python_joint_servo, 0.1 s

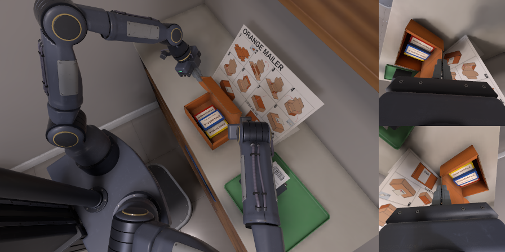R joints 44 49 71 102 -67 55 -3, 529 -149 159, 33 31 -89, -77 64 -6, 2. L joints -17 35 -19 92 19 41 -76, 558 123 158, 26 -37 -89, 89 46 6, 2. Torso joints 555. Base. Camera 232 -288 865, 21 35 -91, 78 -62 -6
right.servo_j([0.767, 0.859, 1.238, 1.785, -1.173, 0.960, -0.060])
right.gripper.move(0.002)
left.servo_j([-0.302, 0.612, -0.331, 1.607, 0.333, 0.709, -1.328])
left.gripper.move(0.002)
torso.move(0.555)
base.move(0.000, 0.000, 0.000)

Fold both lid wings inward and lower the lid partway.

right.servo_j([0.742, 0.799, 1.186, 1.876, -1.270, 0.868, 0.215])
right.gripper.move(0.000)
left.servo_j([-0.374, 0.580, -0.380, 1.703, 0.351, 0.583, -1.196])
left.gripper.move(0.000)
